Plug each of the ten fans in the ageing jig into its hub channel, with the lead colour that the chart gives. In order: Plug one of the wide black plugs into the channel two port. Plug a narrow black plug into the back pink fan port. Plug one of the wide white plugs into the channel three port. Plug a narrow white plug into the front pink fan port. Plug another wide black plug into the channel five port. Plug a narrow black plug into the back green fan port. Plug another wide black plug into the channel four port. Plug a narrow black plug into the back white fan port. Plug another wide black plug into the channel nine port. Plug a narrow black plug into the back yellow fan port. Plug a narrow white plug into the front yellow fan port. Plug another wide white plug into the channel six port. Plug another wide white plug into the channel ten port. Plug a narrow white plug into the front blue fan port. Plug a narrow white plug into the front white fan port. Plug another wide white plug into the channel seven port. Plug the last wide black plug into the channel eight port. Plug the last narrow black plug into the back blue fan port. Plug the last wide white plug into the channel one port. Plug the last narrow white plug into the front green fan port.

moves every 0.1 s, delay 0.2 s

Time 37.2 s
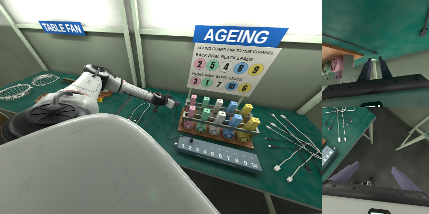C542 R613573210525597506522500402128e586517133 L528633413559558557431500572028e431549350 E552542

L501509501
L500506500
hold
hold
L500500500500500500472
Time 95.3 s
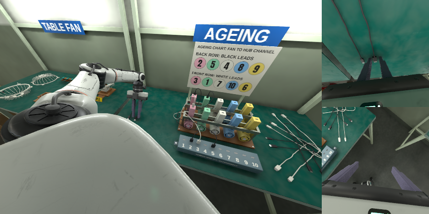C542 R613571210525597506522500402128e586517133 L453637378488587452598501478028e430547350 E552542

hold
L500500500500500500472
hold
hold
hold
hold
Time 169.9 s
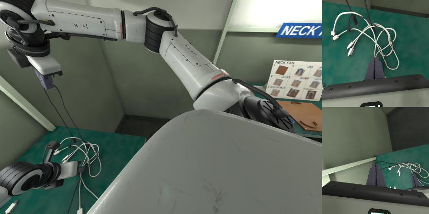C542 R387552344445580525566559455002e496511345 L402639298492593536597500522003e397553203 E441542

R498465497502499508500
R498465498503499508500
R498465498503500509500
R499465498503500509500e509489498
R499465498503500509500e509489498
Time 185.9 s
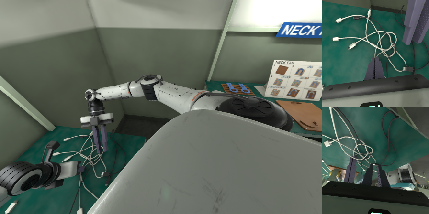C542 R427624313513574435598500520017e489555343 L402639298492593536597500522003e397552203 E441542

hold
hold
hold
hold
hold
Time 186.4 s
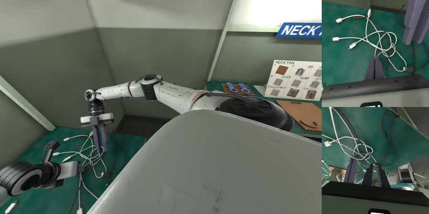C542 R427624313513574435598500520017e489555343 L402639298492593536597500522003e397552203 E441542

hold
hold
hold
hold
hold
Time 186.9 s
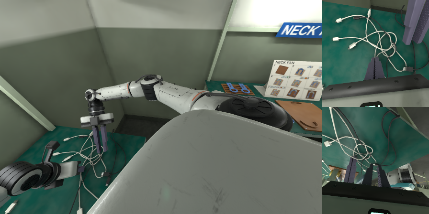C542 R427624313513574435598500520017e489555343 L402639298492593536597500522003e397552203 E441542

hold
hold
hold
hold
hold
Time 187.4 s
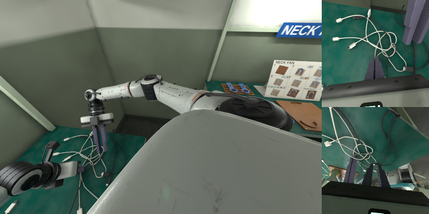C542 R427624313513574435598500520017e489555343 L402639298492593536597500522003e397552203 E441542

hold
hold
hold
hold
hold
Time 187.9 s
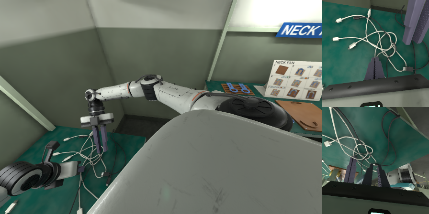C542 R427624313513574435598500520017e489555343 L402639298492593536597500522003e397552203 E441542

hold
hold
hold
hold
hold
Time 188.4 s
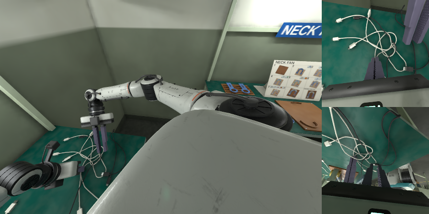C542 R427624313513574435598500520017e489555343 L402639298492593536597500522003e397552203 E441542

hold
hold
hold
hold
hold
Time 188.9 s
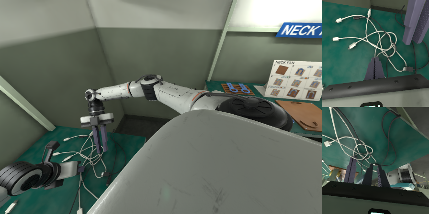C542 R427624313513574435598500520017e489555343 L402639298492593536597500522003e397552203 E441542

hold
hold
hold
hold
hold
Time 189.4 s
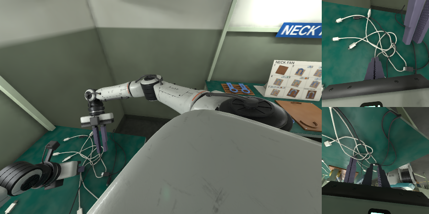C542 R427624313513574435598500520017e489555343 L402639298492593536597500522003e397552203 E441542

hold
hold
hold
hold
hold
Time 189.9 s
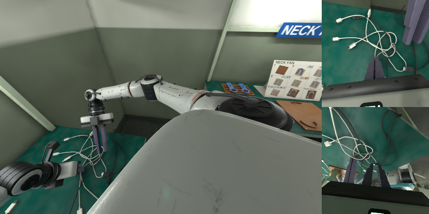C542 R427624313513574435598500520017e489555343 L402639298492593536597500522003e397552203 E441542

hold
hold
hold
hold
hold
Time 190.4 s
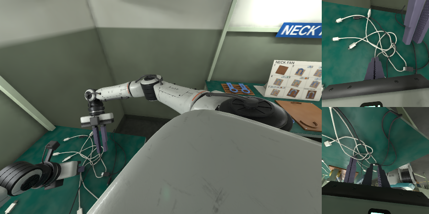C542 R427624313513574435598500520017e489555343 L402639298492593536597500522003e397552203 E441542

hold
hold
hold
hold
hold
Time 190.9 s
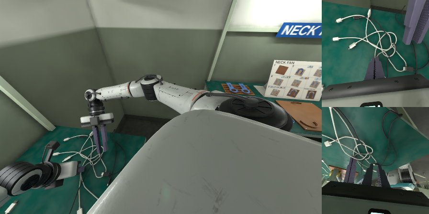C542 R427624313513574435598500520017e489555343 L402639298492593536597500522003e397552203 E441542

hold
hold
hold
hold
R501505493
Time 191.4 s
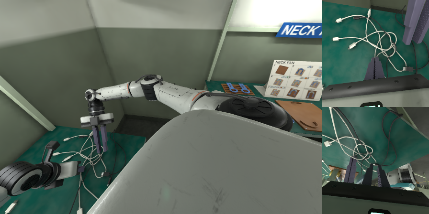C542 R427624313513574435598500520017e489555343 L402639298492593536597500522003e397552203 E441542

R502512485
R504520478e502506500
R505525475
R504524479
R502519487
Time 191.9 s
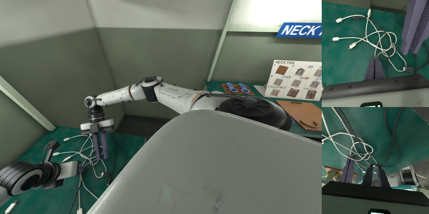C542 R428631305514574435598500520017e490557343 L402639298492593536597500522003e397552203 E441542

R501513494
R500507498
R500503499
hold
hold
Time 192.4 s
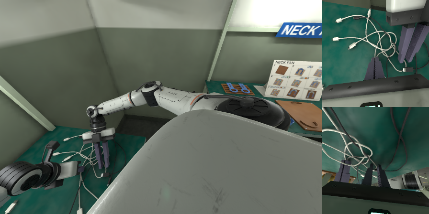C542 R428638300513574434598500520017e490561342 L402639298492593536597500522003e397552203 E441542

hold
hold
R500502499500500500483
hold
hold
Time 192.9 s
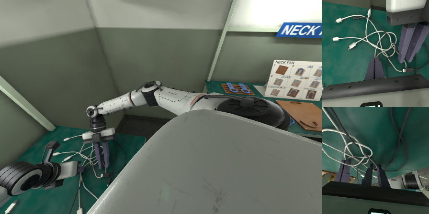C542 R428638300513574435598500520017e490561342 L402639298492593536597500522003e397552203 E441542

hold
hold
hold
hold
hold
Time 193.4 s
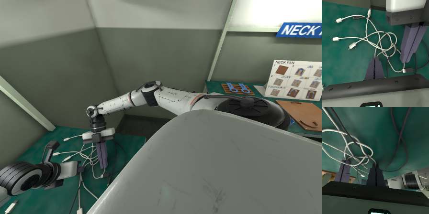C542 R428638300513574434598500520001e490561342 L402639298492593536597500522003e397552203 E441542

R501501502
R502499505501500499500
R504494510503499499500
R505488514504499499500
R507481515504499498500
R508476516503499497500
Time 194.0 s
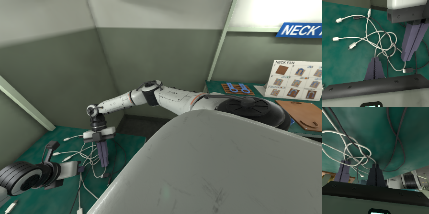C542 R430637302514575436598499521001e490560342 L402639298492593536597500522003e397552203 E441542

R509472515503498496500
R510469514503498496500
R510468513503499497500
R510467512503499498500
R508466510504499498500
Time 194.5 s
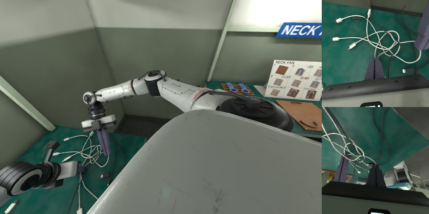C542 R434624311520579442597492523001e493551347 L402639298492593536597500522003e397552203 E441542

R505465509504499499500
R503464507504499501500
R501463506504500502500e507476505
R500462505504500503500
R500462505504500504500
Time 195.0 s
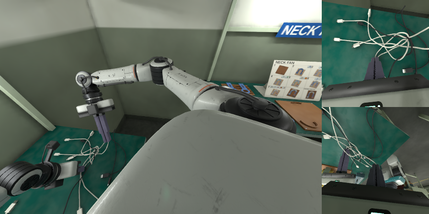C542 R438604316521583448597489523001e498541351 L402639298492593537597500522003e397552203 E441542

R500462505504501506500
R500462505505502507500
R500462505505501507500
R499462505505501508500
R498462505505502509500
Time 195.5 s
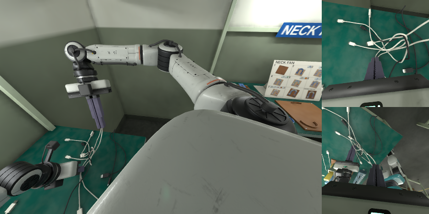C542 R438583319512589456598497520001e504529353 L402639298492593536597500522003e397552203 E441542

R498461504505502509500
R498460503505502510500e514480500
R496459502506502511500
R496458502506502511500
R495458502506502511500
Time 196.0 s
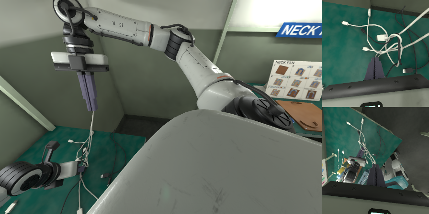C542 R437562321494594465598513518001e512520354 L402639298492593537597500522003e397552203 E441542

R494458502506502511500
R495458502505502511500
R495458502505502511500
R494458503505502511500e507482494
R495462502505502510500e506484494
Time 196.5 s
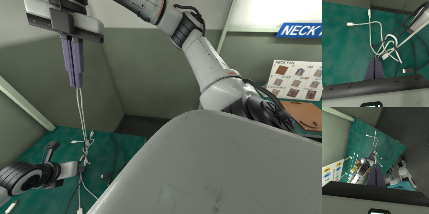C542 R434538322473593477593532517001e517511353 L402639298492593537597500522003e397552203 E441542

R496469501504502508500
R497479501502501506500
R498486501502500504500
R499494500501500502500
hold
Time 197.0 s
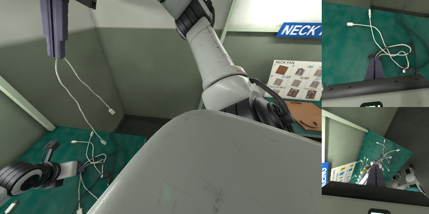C542 R432519323456589485587546517001e519504350 L402639298492593536597500522003e397552203 E441542

R500500500
hold
R500500500
hold
hold
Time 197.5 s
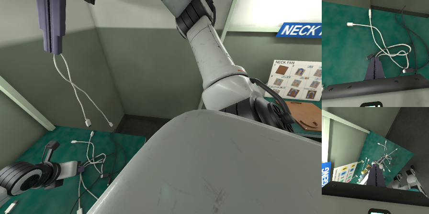C542 R431518323455588486587547517001e519504350 L402639298492593536597500522003e397552203 E441542

hold
hold
hold
hold
hold
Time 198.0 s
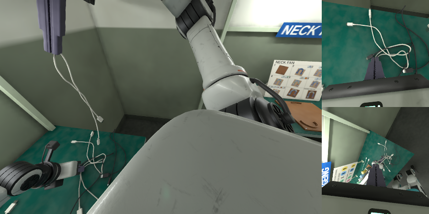C542 R431518323455588486587547517001e519504350 L402639298492593536597500522003e397552203 E441542

hold
hold
hold
hold
hold
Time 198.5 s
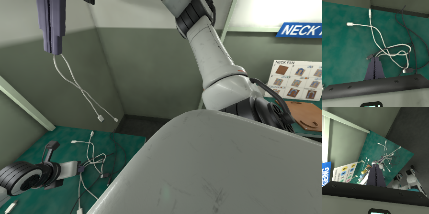C542 R431518323455588486587547517001e519504350 L402639298492593536597500522003e397552203 E441542

hold
hold
hold
hold
hold
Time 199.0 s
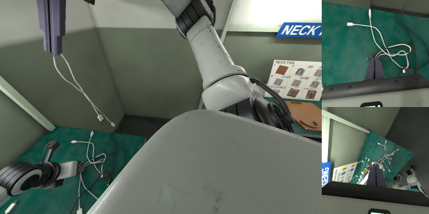C542 R431518323455588486587547517001e519504350 L402639298492593536597500522003e397552203 E441542

hold
hold
hold
hold
hold
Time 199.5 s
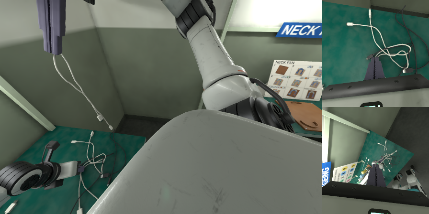C542 R431518323455588486587547517001e519504350 L402639298492593536597500522003e397552203 E441542

hold
hold
hold
hold
hold
